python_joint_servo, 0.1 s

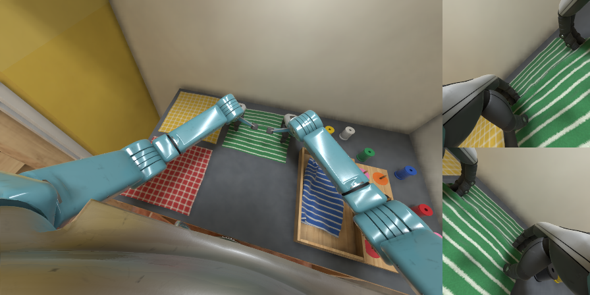R joints 44 12 -47 73 8 -64 45, 594 -105 795, 3 0 -100, 100 -1 3, 38, tips 15 21 124, 21 73 125, 4 75 125. L joints 43 6 -43 69 3 -63 41, 599 82 795, 3 0 -100, -100 0 -3, 32, tips 16 -25 123, 21 -71 125, 4 -73 124. Torso joints 325. Base. Camera 128 19 1366, 51 15 -85, 27 -96 0
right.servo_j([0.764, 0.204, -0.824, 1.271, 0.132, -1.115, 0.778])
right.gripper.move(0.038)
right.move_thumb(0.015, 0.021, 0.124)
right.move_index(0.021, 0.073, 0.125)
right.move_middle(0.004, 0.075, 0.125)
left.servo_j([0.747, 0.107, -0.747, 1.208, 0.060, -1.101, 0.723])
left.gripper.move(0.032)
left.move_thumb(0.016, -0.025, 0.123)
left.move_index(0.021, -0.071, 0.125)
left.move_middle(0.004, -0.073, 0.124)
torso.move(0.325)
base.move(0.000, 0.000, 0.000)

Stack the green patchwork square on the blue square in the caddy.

right.servo_j([0.753, 0.210, -0.825, 1.289, 0.125, -1.120, 0.785])
right.gripper.move(0.034)
right.move_thumb(0.016, 0.029, 0.122)
right.move_index(0.021, 0.068, 0.124)
right.move_middle(0.004, 0.072, 0.125)
left.servo_j([0.739, 0.111, -0.749, 1.223, 0.055, -1.106, 0.727])
left.gripper.move(0.000)
left.move_thumb(0.018, -0.053, 0.114)
left.move_index(0.021, -0.052, 0.120)
left.move_middle(0.004, -0.062, 0.122)
